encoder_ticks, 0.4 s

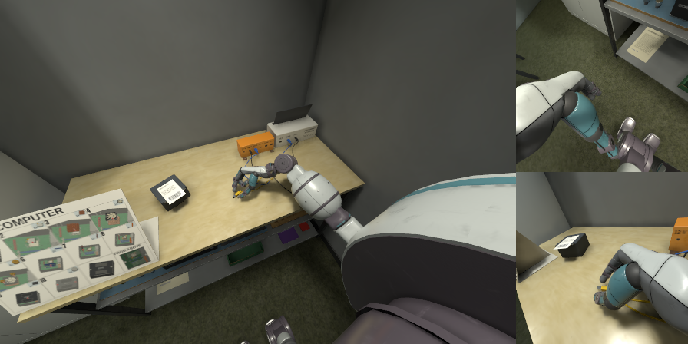R joints 17 28 -1 104 73 -66 5, 582 -195 840, -18 70 -70, 97 25 1, 13, tips 22 35 153, 23 81 154, 9 54 93. L joints -36 14 -1 132 -1 -74 77, 138 238 651, -18 -44 -88, -40 -79 47, 119, tips 21 14 152, 30 -130 154, 6 -130 154. Torso joints 525. Base. Head -31 49. Camera 148 -40 1497, 56 -33 -76, -51 -86 0
2237,2367,2034,3236,2881,1292,2099,13,22,35,153,23,81,154,9,54,93,1638,2208,2032,3545,2041,1200,2924,119,21,14,152,30,-130,154,6,-130,154,525,0,0,2048,1699,2606

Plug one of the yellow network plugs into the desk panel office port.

2227,2387,2059,3207,2921,1286,2056,13,22,34,154,23,81,155,8,54,93,1639,2209,2032,3546,2042,1200,2924,119,21,13,152,30,-130,154,6,-130,154,525,0,0,2048,1699,2606
